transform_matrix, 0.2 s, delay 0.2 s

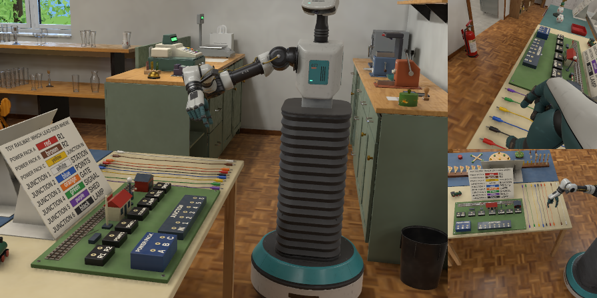R 509 -410 965, 1 44 -90, 100 -1 0, 32, tips 15 15 125, 15 80 126, 6 43 74, -10 40 66, -22 39 60. Base. Camera 2499 29 1416, -95 -18 -26, -19 98 2
matrix: 0.003 1.000 0.006 0.509 0.900 -0.005 0.436 -0.410 0.436 0.004 -0.900 0.965; gripper: 0.032; thumb: 0.015 0.015 0.125; index: 0.015 0.080 0.126; middle: 0.006 0.043 0.074; ring: -0.010 0.040 0.066; little: -0.022 0.039 0.060
base: 0.000 0.000 0.000

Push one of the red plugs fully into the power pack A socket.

matrix: 0.002 1.000 0.010 0.505 0.902 -0.006 0.431 -0.412 0.431 0.008 -0.902 0.947; gripper: 0.021; thumb: 0.015 0.022 0.124; index: 0.015 0.072 0.126; middle: 0.006 0.044 0.074; little: -0.021 0.039 0.060
